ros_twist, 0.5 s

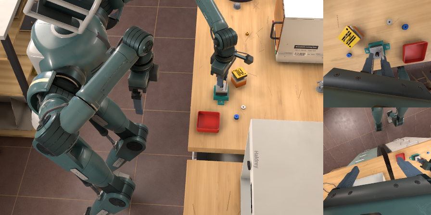R 320 -206 372, 0 0 -100, 0 100 0, 110. L 513 127 83, 0 0 -100, -32 -95 0, 23. Base. Camera 586 -1044 1448, -15 59 -79, 98 20 -4

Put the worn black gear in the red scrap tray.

right_twist: {linear: {x: 0.000, y: 0.000, z: 0.000}, angular: {x: 0.00, y: 0.00, z: 0.00}}
right_gripper: {position: 0.110}
left_twist: {linear: {x: 0.000, y: 0.001, z: -0.028}, angular: {x: 0.00, y: 0.00, z: 0.00}}
left_gripper: {position: 0.023}
cmd_vel: {linear: {x: 0.000, y: 0.000}, angular: {z: 0.000}}
